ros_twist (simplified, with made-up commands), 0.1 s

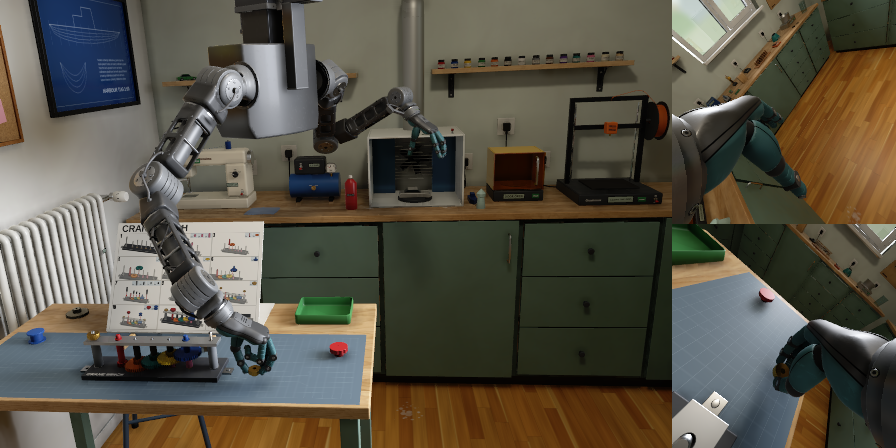R 389 -553 43, 0 -1 -100, 79 61 -1, 20, tips 15 29 124, 23 63 125, 6 64 125, -10 41 59. L 303 439 354, 0 0 -100, -100 0 0, 96, tips 15 12 123, 21 -106 124, 4 -106 125, -13 -107 122. Base. Camera 1162 -1284 660, -57 77 -28, 81 58 -5

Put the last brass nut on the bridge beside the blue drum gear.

right_twist: {linear: {x: -0.050, y: -0.002, z: 0.089}, angular: {x: -0.01, y: -0.02, z: 0.66}}
right_gripper: {position: 0.005}
right_thumb: {thumb_x: 0.000, thumb_y: 0.000, thumb_z: 0.000}
right_index: {index_x: 0.000, index_y: 0.000, index_z: 0.000}
right_middle: {middle_x: 0.000, middle_y: 0.000, middle_z: 0.000}
right_ring: {ring_x: 0.000, ring_y: 0.000, ring_z: 0.000}
left_twist: {linear: {x: 0.000, y: 0.000, z: 0.000}, angular: {x: 0.00, y: 0.00, z: 0.00}}
left_gripper: {position: 0.096}
left_thumb: {thumb_x: 0.000, thumb_y: 0.000, thumb_z: 0.000}
left_index: {index_x: 0.000, index_y: 0.000, index_z: 0.000}
left_middle: {middle_x: 0.000, middle_y: 0.000, middle_z: 0.000}
left_ring: {ring_x: 0.000, ring_y: 0.000, ring_z: 0.000}
cmd_vel: {linear: {x: 0.000, y: 0.000}, angular: {z: 0.00}}
